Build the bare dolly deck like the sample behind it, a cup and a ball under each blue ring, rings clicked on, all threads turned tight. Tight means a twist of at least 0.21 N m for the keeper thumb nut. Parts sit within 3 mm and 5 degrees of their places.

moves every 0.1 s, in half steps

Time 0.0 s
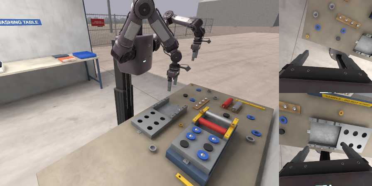C528 R558601458500600500447500415110e504482431 L624573545500600500446500416110e568490594

R496498499 L496498499
R496494499 L496494499
R498484499e504488500 L496484500e504484495
R497470501e506472500 L496468500e503470497
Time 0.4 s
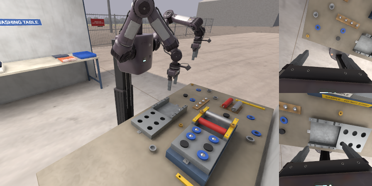C528 R558599458500600500447500415110e504481430 L624571545499600500446500416110e568488594

R497458501e504462501 L496456500e504460495
R496450500e497458501 L496448499e500456494
R496450499e497458501 L496448499e501456492
R496458499e502462501 L496458499e504460495
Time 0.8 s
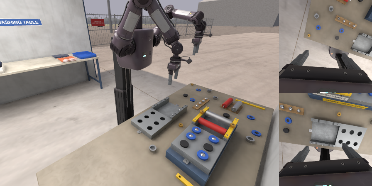C528 R558588458500600500447500415110e503471431 L624560545500600500446500416110e567479594

R496464499e506464500 L498462499e506462496
R498460499e504462500 L497460501e504460495
R498458499e504462500 L497458501e503458497
R497458501e504460501 L496458500e504458495
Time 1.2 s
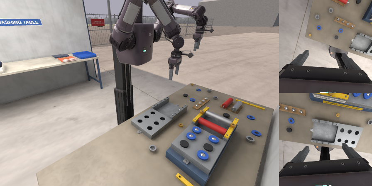C528 R558581458500600500447500415110e503463431 L625553545499600500446500416110e567470594

R496460500e504462501 L496458499e504460495
R496462499e504464500 L496460499e504462495
R496462499e504464500 L496462499e506462496
R496468499e511466500 L496468499e507464499
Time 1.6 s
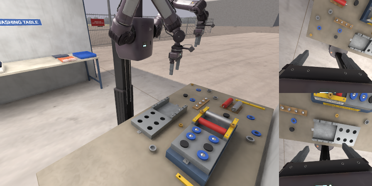C528 R558571458500600500447500415110e503454431 L625543545500600500446500416110e567462594

R496482500e513476501 L496482500e507474499
L496494500
R498500499
hold
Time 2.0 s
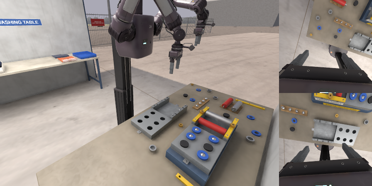C528 R558570458500600500447500415110e504451431 L624542545499600500446500416110e568459594

hold
hold
B502499496
B507498483
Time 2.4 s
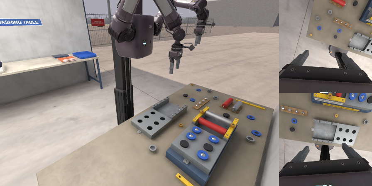C528 R558570457500600500446500416110e504451430 L625542544500600500446500416110e568459594

B515496466
B521494451
B526491441
B528490435
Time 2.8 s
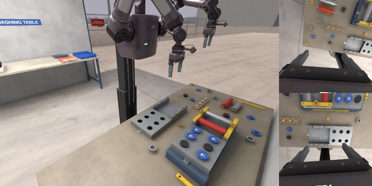C528 R555570438500600500433500425110e498451422 L634542513499600500433500425110e583458574

B528491436
B525492442
B520493454
B513495469
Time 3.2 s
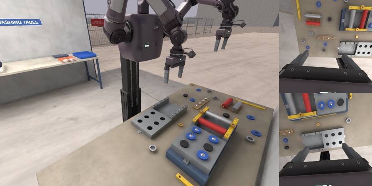C528 R548570420500600500423500436110e487451412 L638542482499600501423500436110e599459548

B505498487
hold
hold
hold
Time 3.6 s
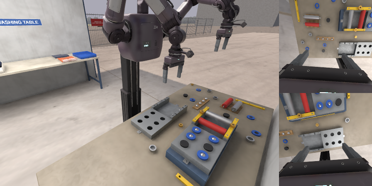C528 R546570419500600500422500438110e486451411 L637542479500600500421500438110e600459545

hold
hold
hold
hold
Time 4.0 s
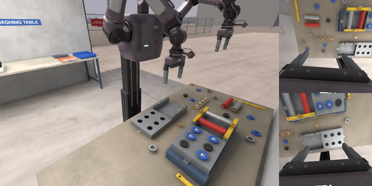C528 R546570418500600500421500438110e486451411 L638542478500600500421500438110e600458544

hold
hold
hold
hold
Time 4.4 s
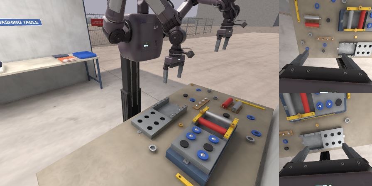C528 R546570419500600500422500438110e486451411 L638542479500600500421500438110e600459544

R500502500503502499500
R500502504
R502502512504504500500
R504502517505504498500
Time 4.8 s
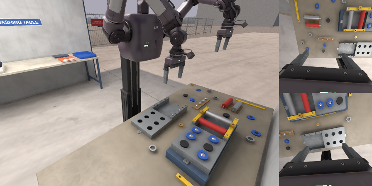C528 R547571420500600503420502440110e487452410 L638542478500600500421500438110e600458544

R507502520508506497500
R510504523510508497500e507518477
R514504525512508498500e509524473
R515504527512510498500e508524475
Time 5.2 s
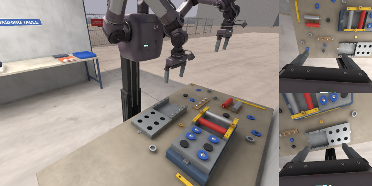C528 R551572425502599510417508445110e487455406 L638542479500600500421500438110e600458544

R516504530514512497500e508526475
R518504535517514496500e507528471
R519502538517516496500e508532469
R521500539519518497500e506536468
